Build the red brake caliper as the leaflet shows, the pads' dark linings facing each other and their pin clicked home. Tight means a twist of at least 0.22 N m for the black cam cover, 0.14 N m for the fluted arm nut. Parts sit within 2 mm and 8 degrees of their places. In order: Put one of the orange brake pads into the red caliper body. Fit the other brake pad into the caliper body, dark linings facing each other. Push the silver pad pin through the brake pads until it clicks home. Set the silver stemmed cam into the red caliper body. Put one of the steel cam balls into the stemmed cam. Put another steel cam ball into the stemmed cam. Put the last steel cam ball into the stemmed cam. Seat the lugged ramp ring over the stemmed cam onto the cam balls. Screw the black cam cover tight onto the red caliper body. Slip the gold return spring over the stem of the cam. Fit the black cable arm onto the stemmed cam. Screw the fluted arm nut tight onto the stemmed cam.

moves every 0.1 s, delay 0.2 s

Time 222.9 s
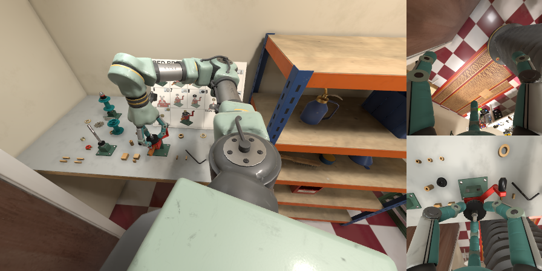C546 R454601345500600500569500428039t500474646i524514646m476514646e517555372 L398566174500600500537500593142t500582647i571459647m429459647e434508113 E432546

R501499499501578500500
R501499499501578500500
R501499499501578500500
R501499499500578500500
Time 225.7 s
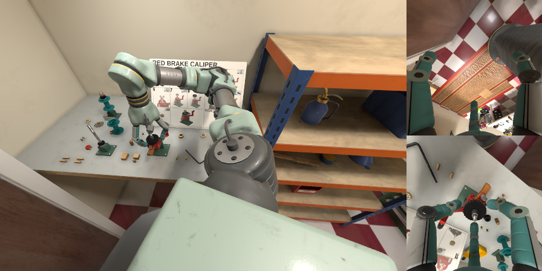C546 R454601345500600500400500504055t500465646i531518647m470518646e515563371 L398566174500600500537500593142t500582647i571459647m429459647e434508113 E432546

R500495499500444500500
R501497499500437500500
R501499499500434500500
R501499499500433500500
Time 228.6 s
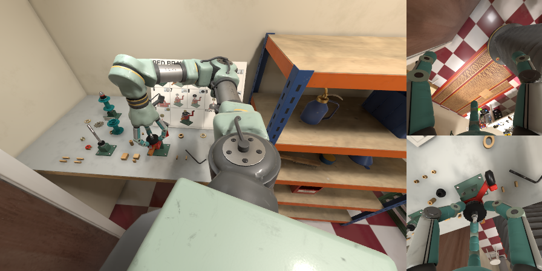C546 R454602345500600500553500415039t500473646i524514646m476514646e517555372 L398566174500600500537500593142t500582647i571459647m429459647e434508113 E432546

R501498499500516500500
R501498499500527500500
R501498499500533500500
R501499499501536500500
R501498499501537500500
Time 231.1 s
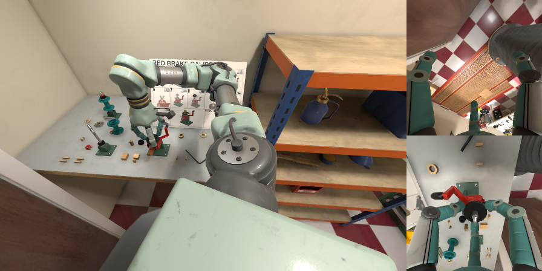C546 R454602345500600500439501420046t500471646i528515647m474516646e517559372 L398566174500600500537500593142t500582647i571459647m429459647e434508113 E432546

Rt500497500m498500500
Rm499500500
R501498499
R501495499
R501491499500498500500
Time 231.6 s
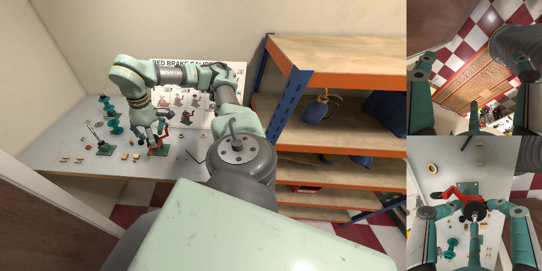C546 R454602345500600500439501420054t500465646i531518647m470518646e516559372 L398566174500600500537500593142t500582647i571459647m429459647e434508113 E432546

R501489498500486500500
R501489498500473500500
R500492498500463500500
R500495499500458500500
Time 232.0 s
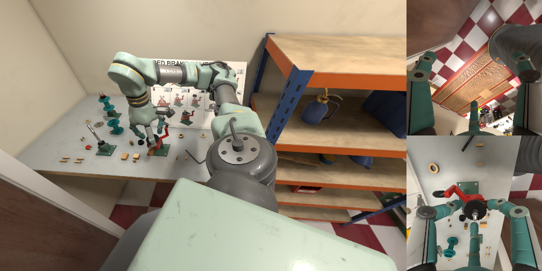C546 R454600345500600500445500417055t500465646i531518647m470518647e516558372 L398566174500600500537500593142t500582647i571459647m429459647e434508113 E432546

R500498499500456500500
R501499499500455500500
R501499499500455500500
R501499499500456500500
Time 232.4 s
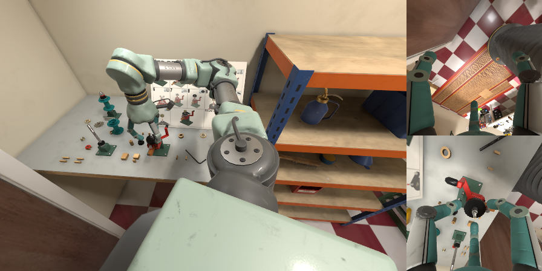C546 R454598345500600500480500402055t500465646i531518647m470518647e516556372 L398566174500600500537500593142t500582647i571459647m429459647e434508113 E432546

R500500498500456500500
R500503498500458500500
R500507498500469500500
R501510498500482500500
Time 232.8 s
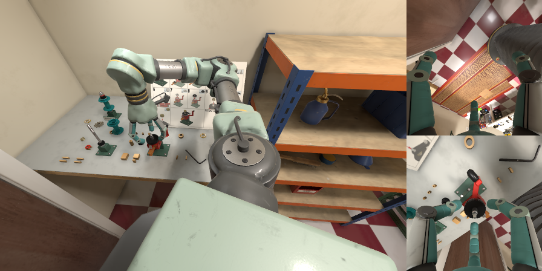C546 R454599345500600500528500404055t500465646i531518647m470518647e517555372 L398566174500600500537500593142t500582647i571459647m429459647e434508113 E432546

R501508499
hold
hold
hold
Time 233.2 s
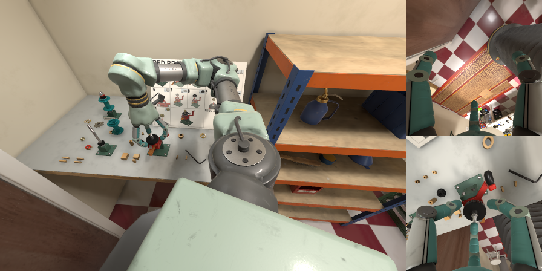C546 R454602345500600500553500415055t500465646i531518647m470518647e517555372 L398566174500600500537500593142t500582647i571459647m429459647e434508113 E432546

hold
Rt500504501i495497500m504497500
hold
Rt500505500i495497500m504498500
Rt500506500i495497500m504498500
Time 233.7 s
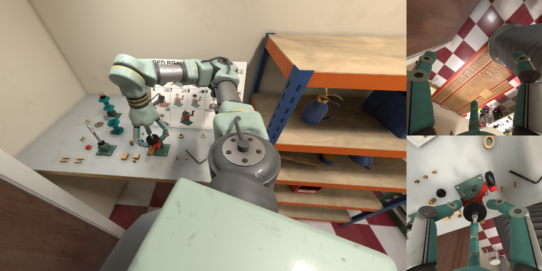C546 R454602345500600500553500415048t500468647i528516647m472516647e517555372 L398566174500600500537500593142t500582647i571459647m429459647e434508113 E432546

Rt500506500i498499500m501499500
Rt500505500i499500500m500501500
Rt500503499i494497498m505497499
Rt500509496i486492494m513493495
Rt500514493i479488490m520488491
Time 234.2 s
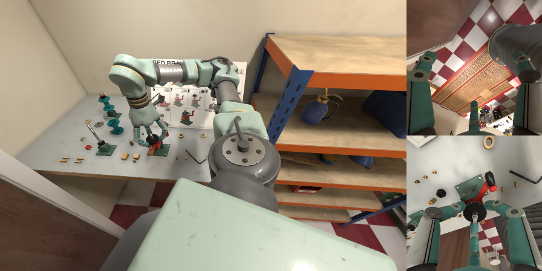C546 R454602345500600500553500415041t500474647i525514647m474514646e517555372 L398566174500600500537500593142t500582647i571459647m429459647e434508113 E432546

Rt500515493i479488490m521489490
R500499498500506500500
R501498498500516500500i479490491m521490491
R501498498500527500500t500514495
R501498498500533500500
R501498498500536500500m519488492
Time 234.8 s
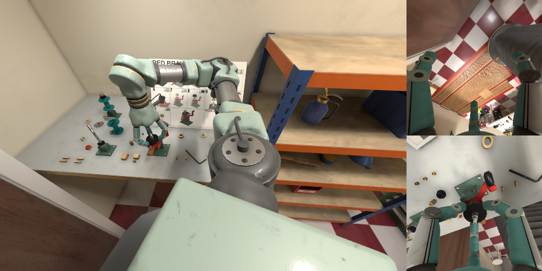C546 R454602345500600500545500411039t500474646i525513646m475515646e517556372 L398566174500600500537500593142t500582647i571459647m429459647e434508113 E432546

R501498499501537500500
R501498499501537500500
R501499498500537500500
R501499498500537501500t500514494i478491490m518487491
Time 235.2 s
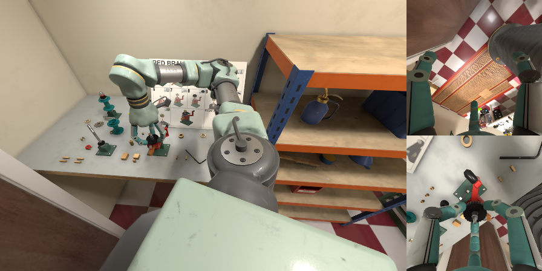C546 R454602345500600500509500400039t500474646i525513646m476515646e517557372 L398566174500600500537500593142t500582647i571459647m429459647e434508113 E432546

R501499498500537501500e500502500
R501498499500538500500
R501498499500538500500i477492490
R500498499500532500500
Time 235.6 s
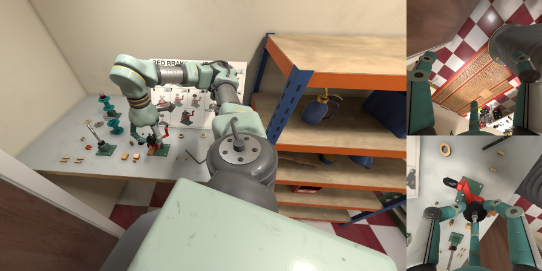C546 R454602345500600500469500405039t500474646i525513646m476515646e517558372 L398566174500600500537500593142t500582647i571459647m429459647e434508113 E432546

Ri477493491m517487491
R500498499500510500500
hold
hold
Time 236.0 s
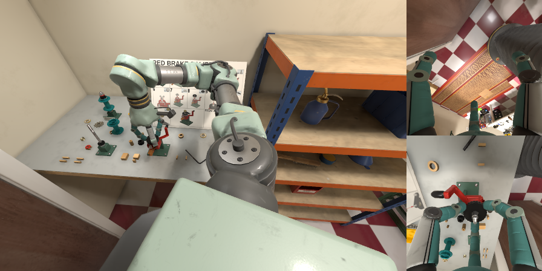C546 R454602345500600500442500418039t500474646i525513646m476516646e517558372 L398566174500600500537500593142t500582647i571459647m429459647e434508113 E432546

Ri476494490m516486491
Rt500511496i483494493m512489494
Rt500504499i494498499m504496499
Rt500499500i501500500m499500500
Rt500498500i501501500m498501500
R501499498t500497500i501502500m497501500
Rt500496500i502503500m496502500
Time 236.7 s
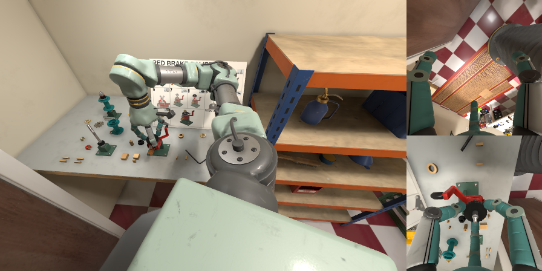C546 R454602345500600500440500420042t500473647i528513647m476516646e517559372 L398566174500600500537500593142t500582647i571459647m429459647e434508113 E432546

Rt500494500i503504499m495502500
Rt500495500m496501500
Ri501502500
Rt500498500i500501500
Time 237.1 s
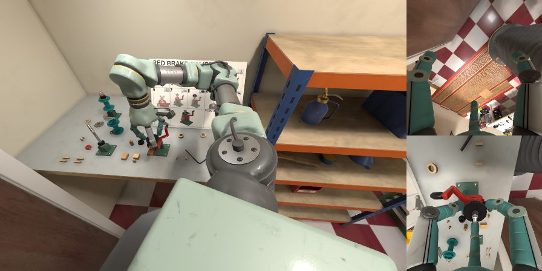C546 R454602345500600500440500420052t500467647i530516647m471518646e517559372 L398566174500600500537500593142t500582647i571459647m429459647e434508113 E432546

hold
R501495499
R501491499501498500500
R500489499501487500500
R500489498500474500500
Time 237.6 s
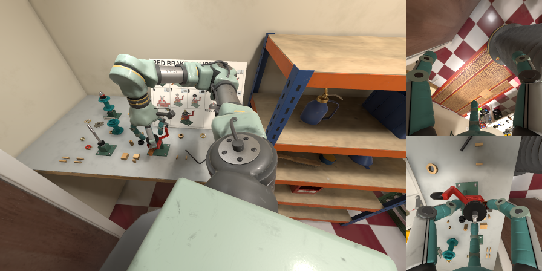C546 R454601345500600500440500420055t500464647i531518647m470518646e517558372 L398566174500600500537500593142t500582647i571459647m429459647e434508113 E432546

R500492498500463500500
R501495498500458500500
R501497499500456500500
R501499499500455500500
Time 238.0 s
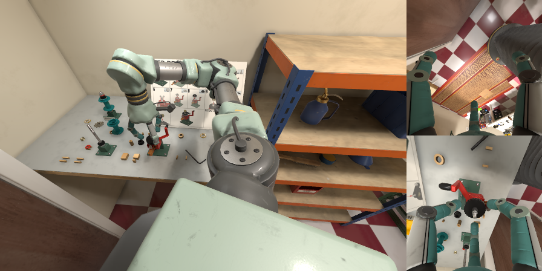C546 R454598345500600500468500405055t500464647i531518647m470518646e517556372 L398566174500600500537500593142t500582647i571459647m429459647e434508113 E432546

R500499499500455500500
R500499499500455500500
R500500499500456500500
R500503498500458500500
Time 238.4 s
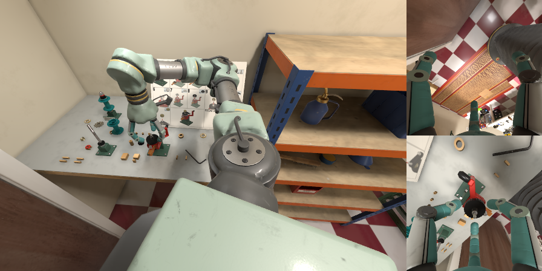C546 R454598345500600500516500401055t500464647i531518647m470518646e517555372 L398566174500600500537500593142t500582647i571459647m429459647e434508113 E432546

R500507498500469500500
R501510498
hold
hold
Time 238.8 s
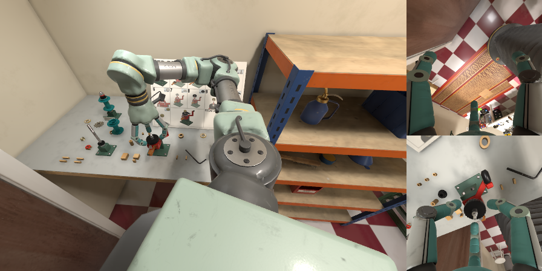C546 R454600345500600500551500414055t500464647i531518647m470518646e517554372 L398566174500600500537500593142t500582647i571459647m429459647e434508113 E432546

R501501499
hold
hold
hold
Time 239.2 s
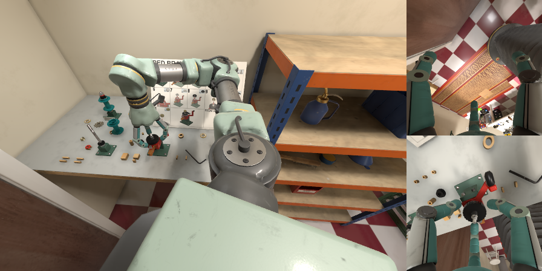C546 R454602345500600500553500415055t500464647i531518647m470518646e517555372 L398566174500600500537500593142t500582647i571459647m429459647e434508113 E432546

Rt500505500i496498500m504497500
hold
Rt500505500i496498500m504497500
Rt500505500i496498500m504497500
Rt500505500i496498500m500499500
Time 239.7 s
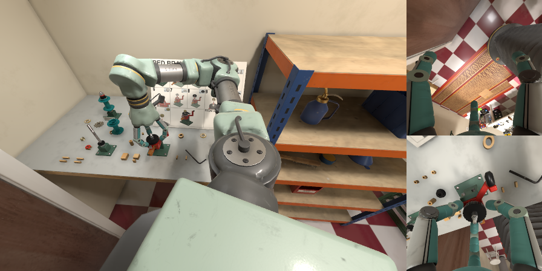C546 R454602345500600500552500415047t500469647i527516647m473516647e518555372 L398566174500600500537500593142t500582647i571459647m429459647e434508113 E432546

Rt500505500i496498500m499500500
Rt500503499i496498499m505497499
Rt500508496i489494495m513493495
Rt500510496i486492494m516491494
Rt500511496i486491494m516491494
R500498498500505500500t500512495i484491493m518491493
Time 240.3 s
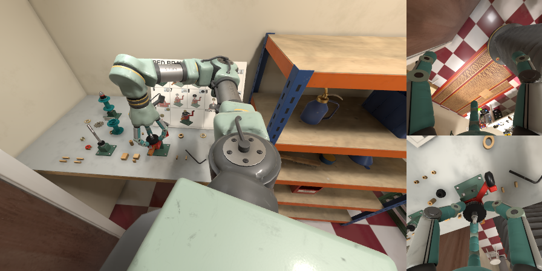C546 R454602345500600500552500415041t500473646i524515646m474514646e518555372 L398566174500600500537500593142t500582647i571459647m429459647e434508113 E432546

R500498499500516500500t500514495i483489492m519490492
R501498499500527500500t500514494i482489491m520490491
R501498499501534500500
R501498499501536500500i480491491m518487491
